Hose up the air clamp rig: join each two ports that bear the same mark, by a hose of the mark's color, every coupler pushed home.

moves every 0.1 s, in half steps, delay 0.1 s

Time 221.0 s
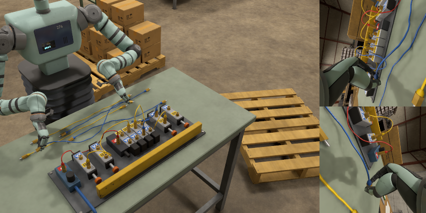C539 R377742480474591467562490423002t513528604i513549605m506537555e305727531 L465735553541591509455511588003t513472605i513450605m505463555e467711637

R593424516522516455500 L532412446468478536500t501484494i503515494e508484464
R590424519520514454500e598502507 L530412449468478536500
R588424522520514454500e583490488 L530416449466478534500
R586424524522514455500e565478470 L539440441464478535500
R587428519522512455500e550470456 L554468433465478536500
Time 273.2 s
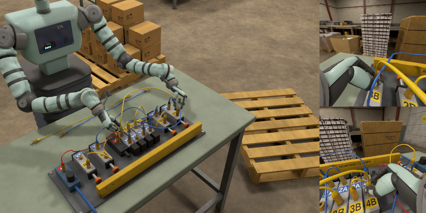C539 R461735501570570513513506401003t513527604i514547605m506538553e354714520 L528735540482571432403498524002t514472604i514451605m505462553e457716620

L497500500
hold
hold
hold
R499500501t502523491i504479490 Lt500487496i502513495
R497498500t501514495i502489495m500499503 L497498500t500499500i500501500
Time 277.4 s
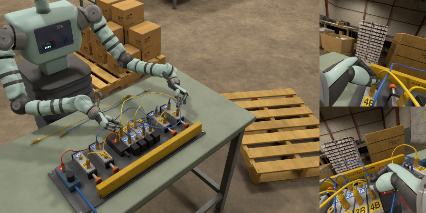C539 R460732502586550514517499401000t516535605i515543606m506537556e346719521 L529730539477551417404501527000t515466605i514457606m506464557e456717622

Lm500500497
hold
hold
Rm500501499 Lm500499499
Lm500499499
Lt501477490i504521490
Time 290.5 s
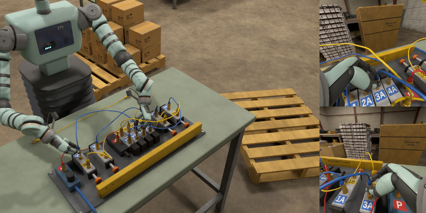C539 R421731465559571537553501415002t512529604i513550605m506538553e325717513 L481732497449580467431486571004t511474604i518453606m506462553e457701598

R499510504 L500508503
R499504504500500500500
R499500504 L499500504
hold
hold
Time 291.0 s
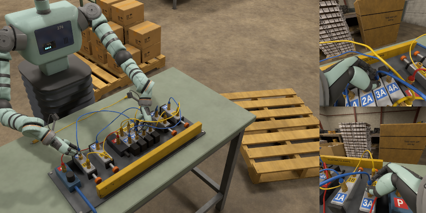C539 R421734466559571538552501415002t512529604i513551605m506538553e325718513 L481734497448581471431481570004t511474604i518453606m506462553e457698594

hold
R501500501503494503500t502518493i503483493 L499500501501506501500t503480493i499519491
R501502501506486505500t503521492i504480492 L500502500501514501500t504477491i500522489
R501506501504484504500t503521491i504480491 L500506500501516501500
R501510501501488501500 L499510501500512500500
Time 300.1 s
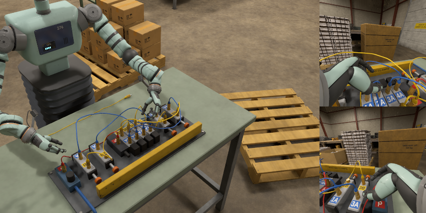C539 R406720459562570537555496416020t513517604i513562605m505536562e313712509 L491719511449568448430502572023t513483604i512432604m505463564e465706616

R467504540462486539500 L444496589530510454500
R462522554461488538500 L437508588530510454500i500502500e505512563
R452532562459490533500e455510527 L441514590530506454500
R443540570459492533500e448518540 L453526595530500454500
R437544573457494534500 L461540597530494454500
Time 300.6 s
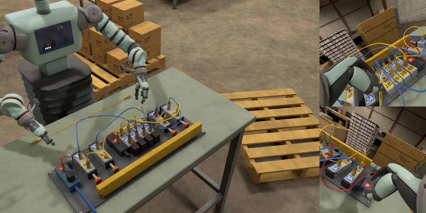C539 R393722469529595510566487426019t513517604i513562605m505536562e300709509 L480719537483595474438510578020t513483605i513438605m505463562e469708636

R435546573457494534500 L466548598530490454500
R433548574458494532500 L469550598529488453500
R436550572459494533500 L470550597529486453500
R440550570461498538500 L470552597530486454500
R452546562468506541500 L464556591536490460500
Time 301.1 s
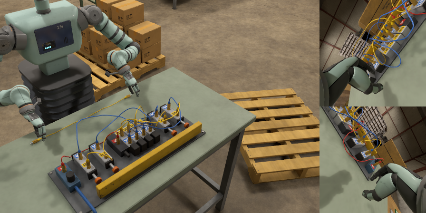C539 R374736487499595470575480437019t513517604i513562605m505536562e285714525 L472732565528596501436518575020t513483605i513438605m505463562e463715652

R467544551477516544500 L459556582542490465500
R478540539483522543500 L457552563545492476500e439542502
R485536532488522540500 L456546546546494488500e439542491
R489528528492518533500 L462536533539496495500e443536489
R491520519493512523500 L470524524528496496500e454526491
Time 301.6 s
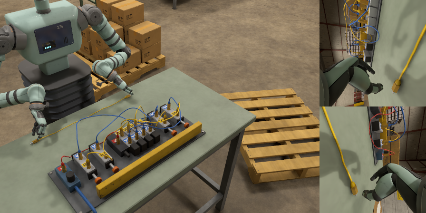C539 R363747500459578453571495429019t513517604i513562605m505536562e292726540 L463746586551578537435507575020t513483605i513438605m505463562e448725657

R495510512496506513500 L482512514515498498500
R497502506499502504500
hold
R500498500
hold
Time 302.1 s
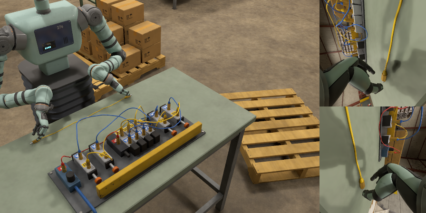C539 R362750502448571453567500426019t513517604i513562605m505536562e296729545 L459749590552571548434498575020t513483605i513438605m505463562e442728656

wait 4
L500498500
hold
hold
R499514499499500501500t500502500i500497500 L499516499501498499500t500497500i500502500
R499528499t500504500i500495500 L497532497t500495500i500504500
R499526499t500504500i500495500 L497528500i500504500
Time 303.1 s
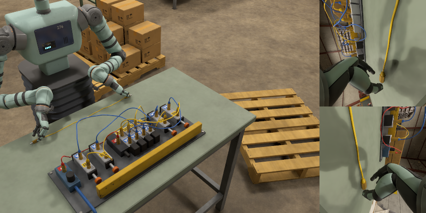C539 R362752502447571453567500426018t513518604i513560605m505536562e296729544 L459752589552570549433498574018t513482605i513439605m505463562e442728655

R500518500t500504500i500495500 L499520501t500495500i500504500
R501508501500500500500t500504500i500495500 Lt500496500i500504500
Ri500495500 L500500500t500496500i500504500
R499500501t500504500i500494500 L500500500t500496500i500505500
Rt500504500i501494500 L499500501t500495500i501505500
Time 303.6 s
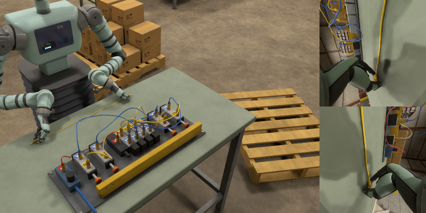C539 R362756502447571453567500426009t512523604i513554606m505536562e296729544 L459756589552570549433498574010t513476605i512444605m505463562e442728655

Rt500504500i501493499 Lt500495500i501506500
Rt500504500i501491499 Lt500495500i501507500
Rt501500500i501494499 Lt500495500i501508500
Rt501506498i502490497m500500499 Lt500496499i501507498
Rt502512496i503485494m500500497 Lt501490496i502513495m500500498
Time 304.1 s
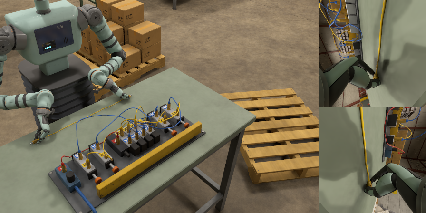C539 R362756502447570452567500426006t513525605i513551607m505536562e296729544 L458755589552570549433499574004t512471605i512446607m505463562e442728655

R501496499t501517494i503482492 L500498500499500501500t502485494i503518493m500500497
R515478492505502494500i503483493m500500497 L505482488493500505500t502484494i503518493
R532454483511504485500t501514495i502487495m500500497e531506493 L513462474486496509500t502483494i503517494m500500497e510498482
R551434476514504475500t500509498i501492498e549510487 L520442456478494515500t500488496i502512496
R568420472514504467500i501493498m500500497e567512488 L525430445471492520500t500492498i501507498m500500497
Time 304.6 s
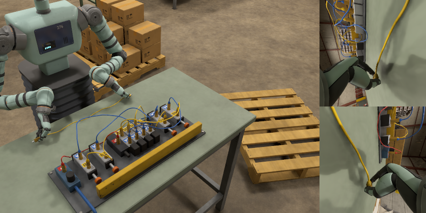C539 R367749499452577458565499424003t513526604i513548605m505537558e299730543 L460750585547577544431501573002t513470605i513449605m505463559e443728654

R581420479512504457500t501510497i502491497e576512487 L526428438467490524500
R588426485507502450500t501512496i502489496m500500497 L525430433465490525500t500492497m500500497
R591430488506502449500t501514495i502487495 L523432432463490523500t500490497i501508498
R592432491507502447500t501515495i502486494m500500498 L522434431462490525500t500489496i501510497m500500498
R592432491507502447500t501516494i503484493m500501498 L522436431462490525500t500487495i502512496m500500498e512486438
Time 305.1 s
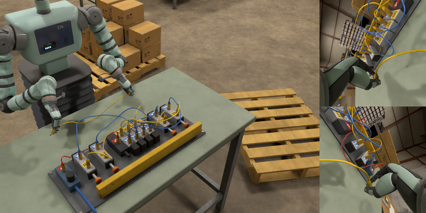C539 R392730494490594468558479421003t513527604i513549606m505537555e320732540 L467732565523596518424506565003t513471605i513448606m506463555e443728638

R590432489504502447500i503484494 L523436432463490523500t501486495i503514495e517480442
R593434489504502447500e540480461 L523436432462490525500t501485495i503515495m500499498e514478443
R591438485508502449500e535472448 L520438432462490525500t501483494i503517494e515478447
R590454465520500456500e547470451 L523444432463490523500
R589472443534496468500e560462454 L529452432462490525500
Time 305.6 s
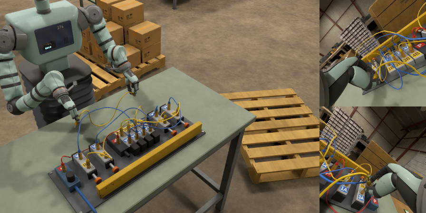C539 R420712490534591476542462417003t513527604i515549606m505538553e335728531 L473716544498599484416507554002t513470604i514449606m506462553e446723621

R585486429541494478500i502482493e556448443 L540470428462490525500
R581496422546492482500e552438436 L547490429463490523500
R576510421549492482500e549438445 L545520441463488523500
R566528430546494482500e540444458 L537546455463488523500
R537556455533498481500e509476478 L522564479470492519500
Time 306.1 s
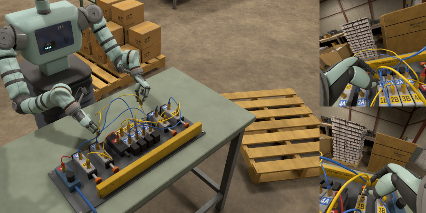C539 R444712471552584517542492410003t513527604i515548606m505538553e351713517 L483714524478584451410502544002t513470604i515449606m506462553e451718615

R509580481520502480500 L507574501478494513500t503484494
R494578495510504482500 L498566509484494509500
R493560499506504487500 L497548506488496508500t501488496i500513495
R494534500504502493500 L499528501t500492498i500509497
L499510501497500500500
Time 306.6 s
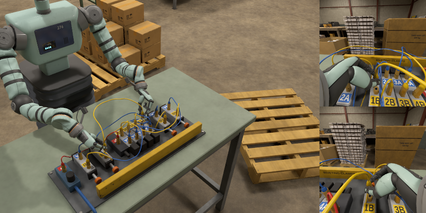C539 R448729468564571529541500409003t513527604i515548606m505538553e350714517 L485730523472572436408499539002t513470605i513449606m506462552e446724623

Lm500500501
hold
hold
hold
hold
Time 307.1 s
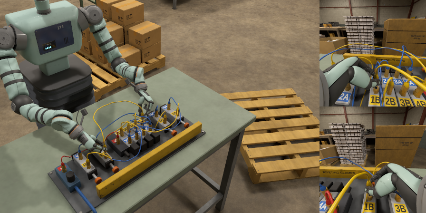C539 R448730467564571529541500409003t513527604i515548606m505538553e349714517 L485730522472571436408500539003t513471605i513449606m506462553e446725624

hold
L497496500
hold
hold
hold
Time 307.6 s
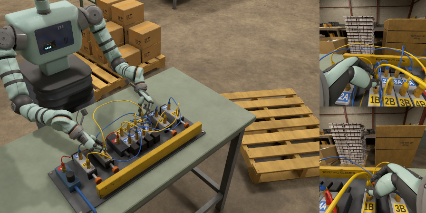C539 R448730467564571529541500409003t513527604i515548606m505538553e349714517 L485730522472571436408500539003t513471605i513449606m506462553e445725623

hold
hold
R500504500502500504500 L497500503503500503500
R500510500503500505500 L496504502504500504500
R499510501 L497508500504500501500
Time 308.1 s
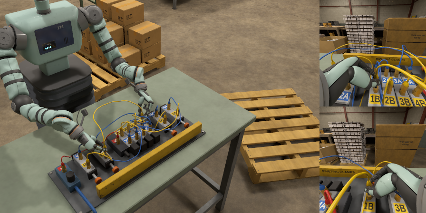C539 R448731467563572529541501409003t513527604i515548606m505538553e350714517 L485731522471572437408498539003t513471605i513449606m506462553e446725623

R499510501 L499510501
R499506501 L499506501
R497500503
hold
hold
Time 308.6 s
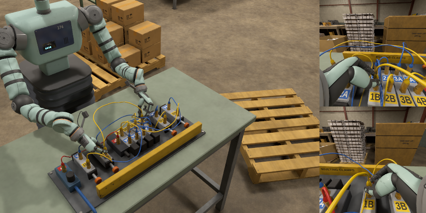C539 R448734467563572530541502409003t513527604i515548606m505538553e350714517 L485733522471573438408497539003t513471605i513449606m506462553e445725623

L499498501
hold
R499498501501498501500t502519494i503480491 Lt501490497i502510497
R500500500503492503500t502522492i503477489 L499500501501506501500t501488496i502512496
R500504500504488504500t502523491i504476488 L500504500500514503500
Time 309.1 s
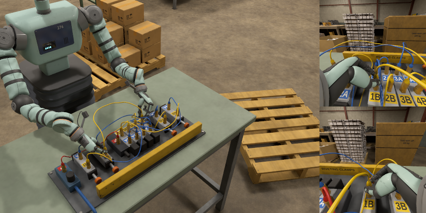C539 R448734467562572531542503409003t513527604i513548606m505538553e350714517 L485733522471573438408497540003t513471605i514449606m506462553e445725623

R500508500503484503500 L500506500500516503500m500500499
R501510501501486501500 L501508501500512500500t501486495i502514495
R499510501501504501500 L499510501500496500500t500484494i502516494
R497506503501524501500 L496508502501478501500t500482493i502518493
R495506506500532500500 L496504502501468499500t501480492i503520492e471514493
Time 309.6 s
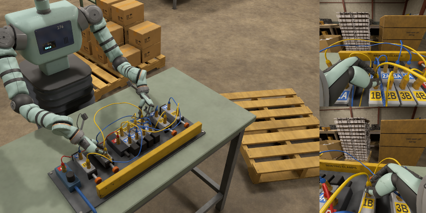C539 R448735467559572535546506411003t513527604i514547606m505538553e351711514 L485735523467572439410496544002t515470605i514449605m506462552e448723624

R496506504499528501500e497518519 L496504502501472499500t501478490i504522490e484508499
R500508503499504501500 L497506500500496500500t501477490i504523490
R501508501500482500500 L500506500500516500500
R500506500501484501500 L501504499501516501500
R500502500 L500500500
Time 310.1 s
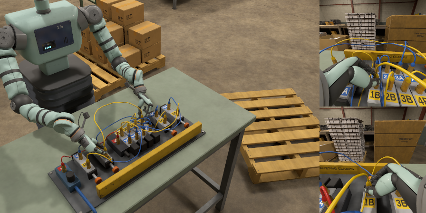C539 R448735467562572531540505408003t513526604i514547605m505538553e350713516 L485735523472572437407497538002t515470605i515449606m506462552e447724625

hold
hold
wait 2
R499500501t502524491i504477489
R499498501t501518494i502484493m500500502 L499498501t500484494i501518493m500501502
Rt500506498i500497498m500499506 Lt499497498i500506498m500501505
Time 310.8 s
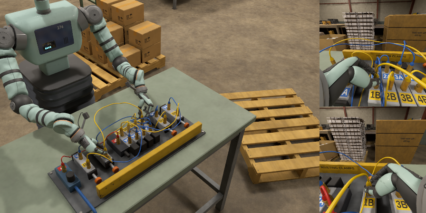C539 R448735467561573532541505409003t513526604i514547605m505538553e350712515 L485735523470573438408496539002t515470605i515449606m506462552e448724625

R499498501t500498500i499507500m500499505 L499498501t498506500i499497500m500502507
Rt500498500i499508500m500499507 L497496503t498506500i499495500m500501505
R497494503500500497500t500497500i499508500 L499494501497500500500t498506500
R496480504505500483500i500505500 L500484500483500504500m500500502
R495470506507502468500t500499500i500501500 L500474503469498507500t500501500
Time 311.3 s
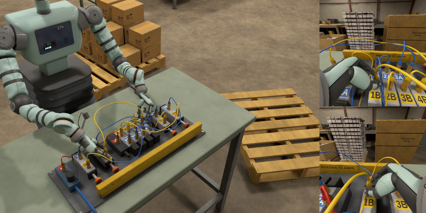C539 R448735467561572532541505409008t513524604i513554605m505536561e350713515 L485734523470572437408496539008t513476604i513445606m506464559e448724625

R495476506507502466500m500500501 L500476503465498509500m500500502
R495482506507500468500 L500484503471500509500i500501500m499500502
R496490502505500480500t500501500 L500492503482500505500
hold
Lm500499501
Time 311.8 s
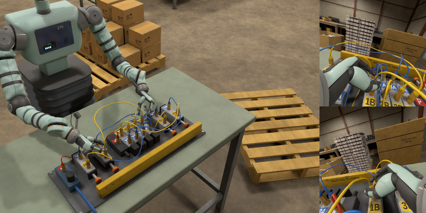C539 R447729468578552535541500409010t513523604i513555605m505536562e345717518 L485729522466552421408500539010t512477604i513445606m505464562e446726630

R500496503 L499496501
hold
R497496503
hold
hold
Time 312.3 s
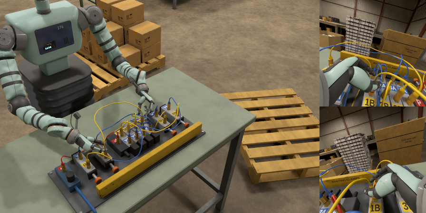C539 R447729468578552535541500409009t513524604i513555605m505536562e345717518 L485729522466552421408500539010t513477604i513445606m505463563e446726630

Rt500505500i500495500 L499498504t500495500i500506500
R499496499
Ri500495500 L499498504t500495500i501506500
Rt500505500i501495500 Lt500495500i501507500
Rt500504500i501495500 Lt500495500i501506500
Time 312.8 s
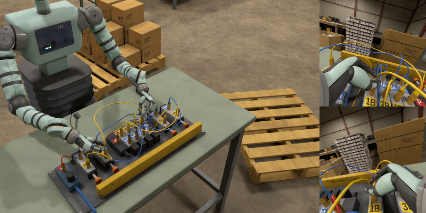C539 R447729468578552535541500409002t513528604i513550605m505536562e345717518 L485730523466552421408500539002t513472605i513451606m505463563e446726631

Rt500504500i501495500 Lt500495500i501507499
Rt500505500i501494500 Lt500495500i501507498
Rt500505500i501495499 Lt500494500i501507498
Rt500505500i501494499 L497500500t500493500
Rt500507499i501494498 L497504500t500494498
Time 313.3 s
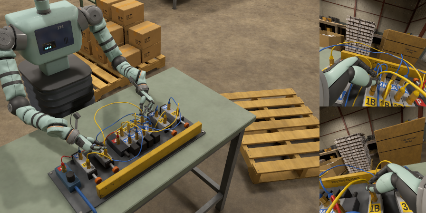C539 R447729468578552535541500409000t513533605i514546606m505536562e345717518 L485729523466552421408500539000t513468606i514455606m505463563e446726631

R499500499t499502499 L499506499t501490496i502512496m500500498
R499504499t500507498 L500506497t501490496m500500497
R499514499t500513495i501487495m500500498 L500506494
R499524499t501520492i503481492m500500497 L500506494m500500497
R499528499t500520491i503479491 L501508496
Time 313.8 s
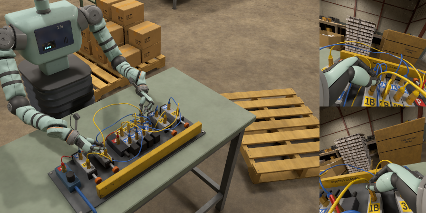C539 R447730468579551535541499409000t515534605i514545606m505536562e345717518 L485730522466551421408500539000t513469606i515457605m505463560e446726630

R499532499m500500497
R501526499m500500497
R500524500 L504508496
Rm500500497
hold
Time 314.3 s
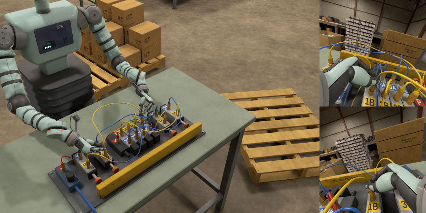C539 R447732467579550535541499409000t516535605i515542605m505536557e345717518 L485730522466551421408500539000t514469606i515458605m505463558e446726630

Rm500500497
hold
hold
Rm500501498
hold
hold
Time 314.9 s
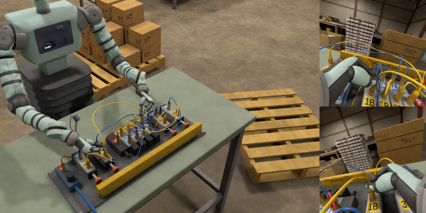C539 R447732467579550535541499409000t516535605i515542605m505537554e345717518 L485730522466551421408500539000t514469606i515458605m505463558e446726630

hold
hold
hold
hold
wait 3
L504508498
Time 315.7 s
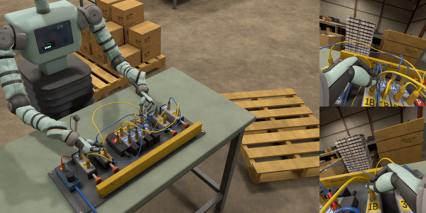C539 R447732467579550535541499409000t516535605i515542605m505538553e345717518 L485730522466551421408500539000t514469606i515458605m505463558e446726630

L506508500
L504514498
L504520498
L504526498t500488496
L503530497t500486496i501511496
